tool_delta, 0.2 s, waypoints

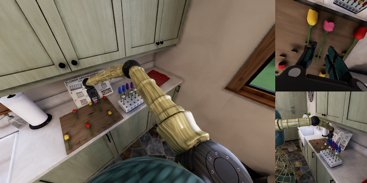R -423 691 656, 8 99 -10, 78 0 63, 37. Base. Camera 770, 0 64 77, 100 0 0

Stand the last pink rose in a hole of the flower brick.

R505500534500500500485 B500500500
